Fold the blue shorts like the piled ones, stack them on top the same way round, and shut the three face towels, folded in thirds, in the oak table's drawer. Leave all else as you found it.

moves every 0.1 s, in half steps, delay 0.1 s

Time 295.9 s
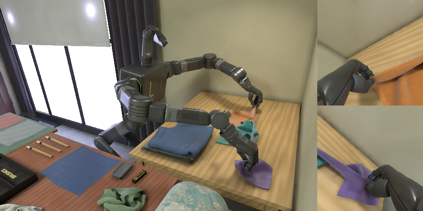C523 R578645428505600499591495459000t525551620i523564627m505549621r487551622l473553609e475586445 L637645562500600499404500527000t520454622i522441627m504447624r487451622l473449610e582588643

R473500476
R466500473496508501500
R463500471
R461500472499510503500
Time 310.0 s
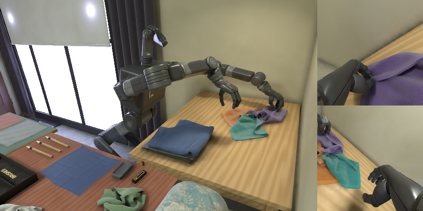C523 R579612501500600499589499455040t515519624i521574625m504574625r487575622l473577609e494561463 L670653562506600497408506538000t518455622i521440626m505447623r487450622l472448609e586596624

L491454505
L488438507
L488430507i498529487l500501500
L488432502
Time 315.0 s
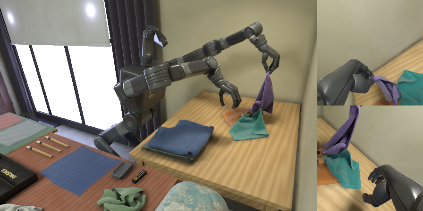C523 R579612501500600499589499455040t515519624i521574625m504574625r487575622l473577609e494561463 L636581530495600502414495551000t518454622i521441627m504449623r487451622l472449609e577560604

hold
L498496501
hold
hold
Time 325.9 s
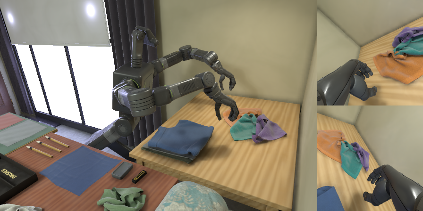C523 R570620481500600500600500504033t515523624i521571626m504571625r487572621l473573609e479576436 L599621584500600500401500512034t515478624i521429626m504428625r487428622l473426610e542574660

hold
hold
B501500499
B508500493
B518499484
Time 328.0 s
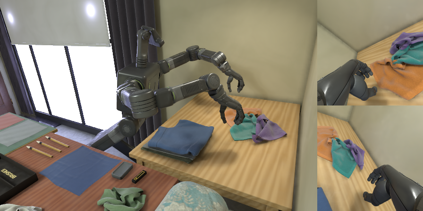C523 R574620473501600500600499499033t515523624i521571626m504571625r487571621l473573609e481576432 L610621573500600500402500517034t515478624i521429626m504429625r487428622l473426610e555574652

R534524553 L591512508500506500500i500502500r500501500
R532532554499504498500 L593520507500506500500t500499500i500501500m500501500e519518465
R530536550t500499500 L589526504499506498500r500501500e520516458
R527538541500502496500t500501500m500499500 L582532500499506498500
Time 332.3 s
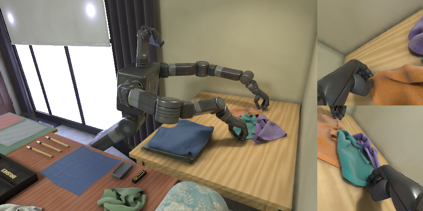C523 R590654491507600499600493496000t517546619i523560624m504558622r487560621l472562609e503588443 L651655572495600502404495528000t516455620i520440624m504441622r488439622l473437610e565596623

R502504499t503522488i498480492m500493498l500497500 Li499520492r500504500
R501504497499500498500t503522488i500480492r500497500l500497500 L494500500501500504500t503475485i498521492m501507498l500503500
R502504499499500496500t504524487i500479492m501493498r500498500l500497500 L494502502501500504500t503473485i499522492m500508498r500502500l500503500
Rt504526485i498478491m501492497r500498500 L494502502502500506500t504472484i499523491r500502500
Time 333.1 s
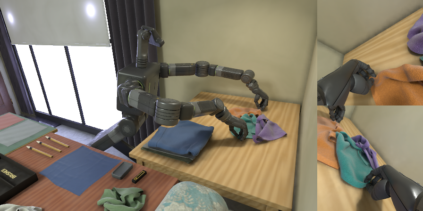C523 R591654492513599500599487496000t517547620i527557625m504554623r487553622l472555609e502590442 L650654572491600502405490528000t517453620i527443625m504446623r488447622l473445610e565596621

Rt502519490i495482492m501494498r500498500 Lt502482491i494517494m500505499
Rt505527484i497476489m501491497 L499504503t505473483i495523490m500508497r500501500l500501499
Rt505528482i498475488 Lt505471481i495524489m501509496r500502500
Rt505529482 Lt505470481i496525488m501509496l500501500
Ri496474488l500499500
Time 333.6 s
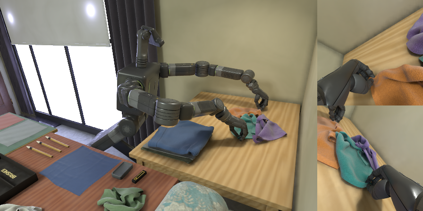C523 R591654491513599500599487496000t516548620i523558626m503554624r487551622l472553609e502590442 L650654572491600502405490528000t516453621i524443626m504446623r488449622l473447609e565596621

Rm502491496r500499500 Lt505469481l500501500
Rm502490496l500499500 Lm502509496
Rt505530481i497473488l500499500 Li497526488r500501500
hold
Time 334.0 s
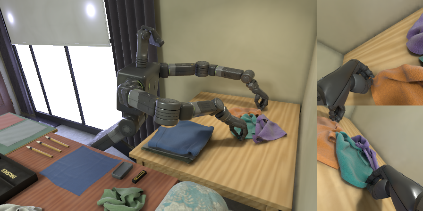C523 R591654491513599500599487496000t516547621i523558626m504554624r487550622l472552609e502590442 L650654572491600502405490528000t515452621i522442626m504446624r488450622l473448609e565596621

Rm501490495r500499500l500499500 Lt506469480i497526488m501510496l500501500
Rt505531480i497473487m501489495
Rl500499500
R498496501r500499500 L496494501m500510495e500490500
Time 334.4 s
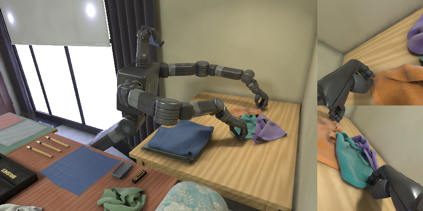C523 R591654491513599500599487496000t516547621i522558626m503554624r487549622l472551609e502590442 L650654572491600502405490528000t515453621i523443626m505447624r488451622l473449609e565596621

R498480501499502503500 L496478501501500497500
R497458503t505532480 L494456502500500496500
R498434505499504503500 L492434501497500493500i497526487
R497424508501504502500 L487424501497500493500
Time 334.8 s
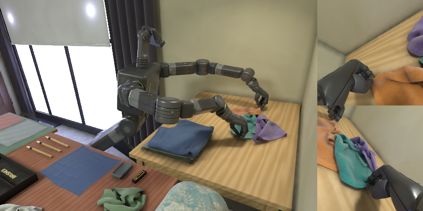C523 R591649492512599499599488495000t516547621i522558626m503554624r487549622l472551609e502588442 L650649572492600502404492528000t515453621i522442626m503447624r488451622l473449609e565593623

R497424510501504502500i497472487 L487424499497500493500
R499430513501504502500 L486428497498500494500
R500432517499504503500e510460515 L483430494e494462511
R498430522499506503500l500499500 L478432493499500498500
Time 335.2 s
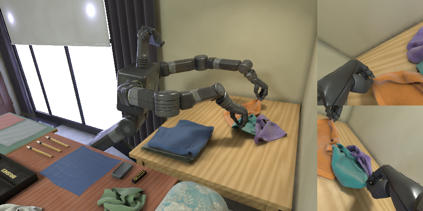C523 R591636494510599499599490492000t516547621i522558627m503554624r487549622l472551609e502581443 L648635572497600501404497528000t514453621i522442626m503447624r488451622l473449609e565587629

R498430527 L474432493501500497500
R495432532501506502500 L471434492
R497436536 L469434491499500498500
R498434539501504502500 L469434491499500498500
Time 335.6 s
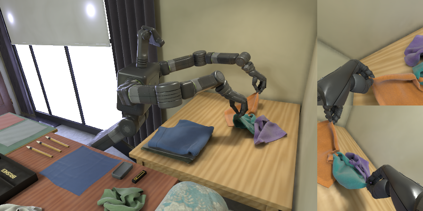C523 R591621500509600499599491488000t516547621i522558627m503554624r487549622l472550609e505572447 L642621570498600501404498529000t514453621i522442626m503447624r488451622l473449609e563578632

R496436540499504503500 L469434491
R496436540500506504500 L469434491499500498500
R498436539501506502500 L470436490e490466502
R498438539501506502500 L473438491
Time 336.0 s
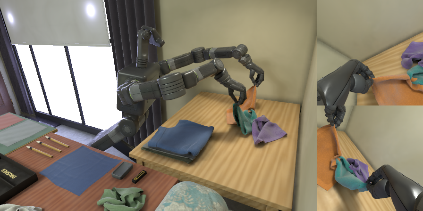C523 R591611506507600498599493485000t516547621i522558627m503554624r487549622l472550609e508567452 L637611568500600500404500528000t514453621i522442626m503447624r488451622l473449609e562574634

R499438541501506502500 L474438493
R499440541501506502500 L474440495
R500440543500508500500 L476440494
R500448539500506500500 L478446493
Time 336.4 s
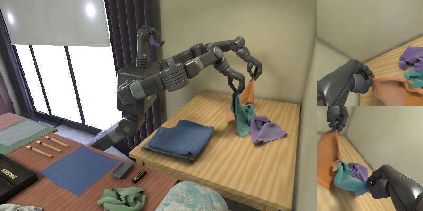C523 R591599514506600499598494482000t516547621i522558627m503554625r487549622l472550609e511560459 L633599567499600500404500528000t514453621i522442626m503447624r488451622l473449609e560568634

R498458533501506502500 L481458495
R499472520 L488474496
L493486498
hold
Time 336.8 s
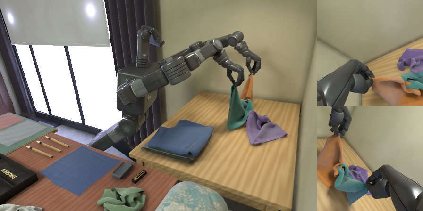C523 R591592520505600499597495478000t516547621i522558627m503554625r487549622l472550609e513556465 L630592567499600500404499528000t514453621i522442626m503447624r488451622l473449609e559564633

hold
hold
hold
L497498499
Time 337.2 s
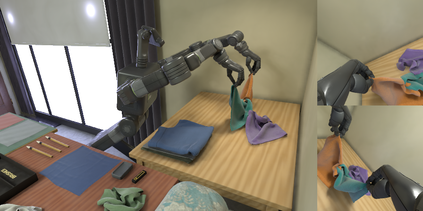C523 R591592520505600499598495478000t516547621i522558627m503554625r487549622l472550609e513556465 L630592567499600500404499528000t514453621i522442626m503447624r488451622l473449609e559564633

R497498497
hold
hold
hold
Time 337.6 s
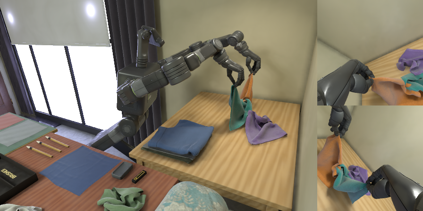C523 R591592520505600499598495478000t516547621i522558627m503554625r487549622l472550609e513556465 L630592567499600500404499528000t514453621i522442626m503447624r488451622l473449609e559564633

hold
hold
hold
hold
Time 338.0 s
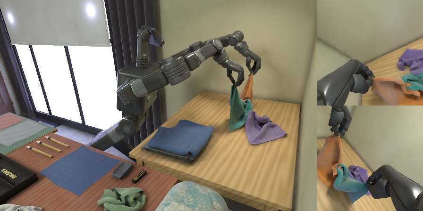C523 R591592520505600499598495478000t516547621i522558627m503554625r487549622l472550609e513556465 L630592567499600500404499528000t514453621i522442626m503447624r488451622l473449609e559564633

hold
hold
hold
hold
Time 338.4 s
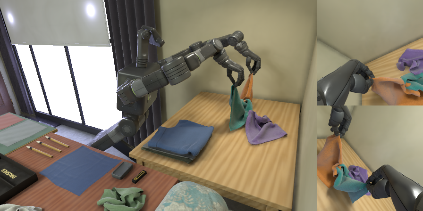C523 R591592520505600499598495478000t516547621i522558627m503554625r487549622l472550609e513556465 L630592567499600500404499528000t514453621i522442626m503447624r488451622l473449609e559564633

hold
B497501499
B488505496
L496496501499500498500 B475510491
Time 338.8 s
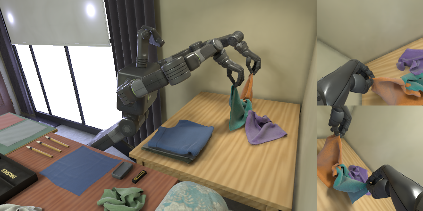C523 R591593520505600499597495478000t516547621i522558627m503554625r487549622l472550609e513556465 L630593566499600500404499529000t514453621i522442626m503447624r488451622l473449609e558564633

B462515487
B451519483
B444522481
L498500501 B440523479
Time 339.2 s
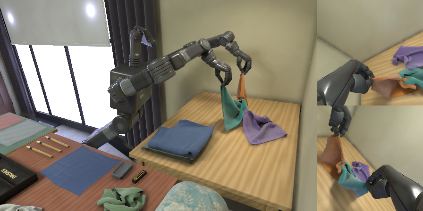C523 R574592525505600499597495474000t516547621i522558627m503554625r487549622l472550609e497555472 L615592570500600500405500532000t514453621i522442626m503447624r488451622l473449609e549564640

B441523480
B445522481
B452520483
B461516486
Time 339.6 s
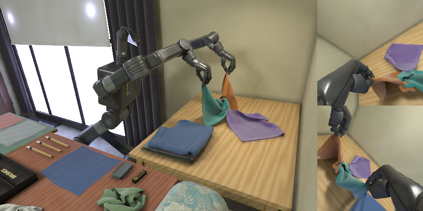C523 R551592534505600498595495469000t516547621i522558627m503554625r487549622l472550609e471556486 L595592577500600500407500538000t514453621i522442626m503447624r488451622l473449609e532564649

Li497527487 B472511490
B486505495
hold
hold
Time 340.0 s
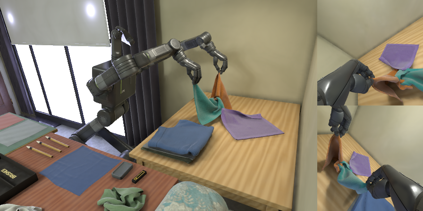C523 R542592539505600498594495467000t516547621i521558627m503554625r487549622l472550609e458556493 L586592580500600499408500540000t515453621i522443626m503447624r488451622l473449609e524564655

hold
hold
hold
hold
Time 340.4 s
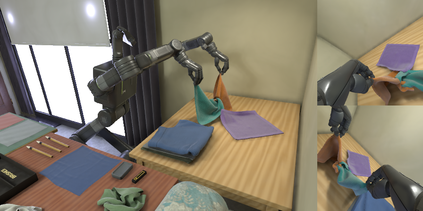C523 R543593538504600498594495467000t516547621i521558627m503554625r487549622l472550609e459556493 L587593579500600500408500540000t515453621i522443626m503447624r488451622l473449609e524564655

hold
hold
hold
hold
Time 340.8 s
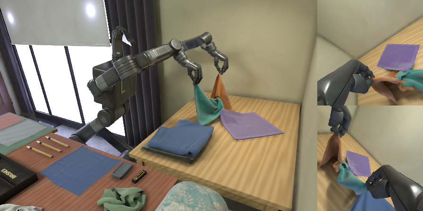C523 R543592538505600498594495467000t516547621i521558627m503554625r487549622l472550609e459556493 L587592580500600500408500540000t515453621i522443626m503447624r488451622l473449609e524564655

hold
hold
hold
hold
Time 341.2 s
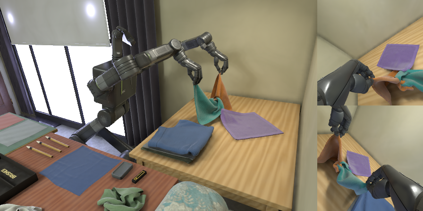C523 R542592538505600498594495467000t516547621i521558627m503554625r487549622l472550609e459556493 L587592580500600500408500540000t515453621i522443626m503447624r488451622l473449609e524564655

hold
hold
hold
hold
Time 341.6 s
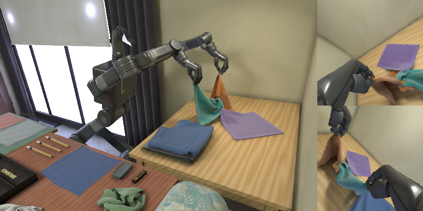C523 R543592538505600498594495467000t516547621i521558627m503554625r487549622l472550609e459556493 L587592580500600500408500540000t515453621i522443626m503447624r488451622l473449609e524564655

hold
hold
hold
hold
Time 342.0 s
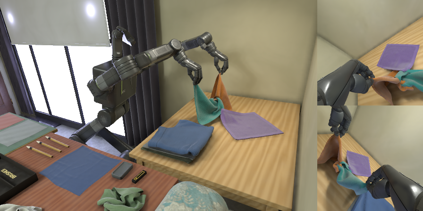C523 R543592538505600498594495467000t516547621i521558627m503554625r487549622l472550609e459556493 L587592580500600500408500540000t515453621i522443626m503447624r488451622l473449609e524564655

hold
hold
hold
hold
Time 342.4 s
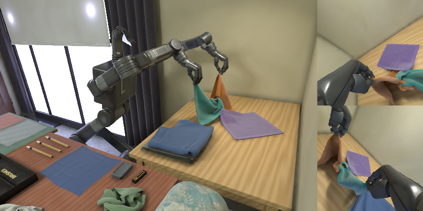C523 R543592538505600498594495467000t516547621i521558627m503554625r487549622l472550609e459556493 L587592580500600500408500540000t515453621i522443626m503447624r488451622l473449609e524564655

hold
hold
hold
hold
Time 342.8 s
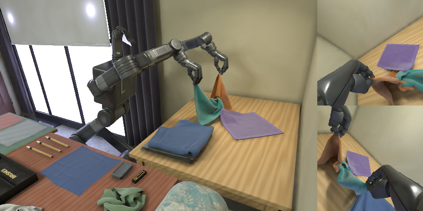C523 R543592538505600498594495467000t516547621i521558627m503554625r487549622l472550609e459556493 L587592580500600500408500540000t515453621i522443626m503447624r488451622l473449609e524564655

hold
hold
hold
hold
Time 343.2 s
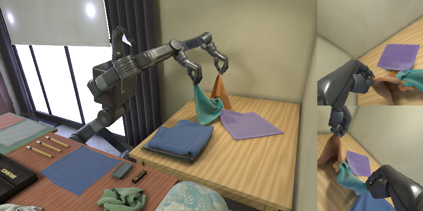C523 R543592538505600498594495467000t516547621i521558627m503554625r487549622l472550609e459556493 L587592580500600500408500540000t515453621i522443626m503447624r488451622l473449609e524564655

hold
hold
hold
hold
hold
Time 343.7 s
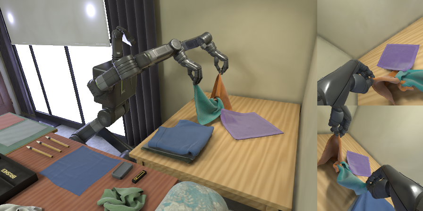C523 R543592538505600498594495467000t516547621i521558627m503554625r487549622l472550609e459556493 L587592580500600500408500540000t515453621i522443626m503447624r488451622l473449609e524564655

hold
hold
hold
hold
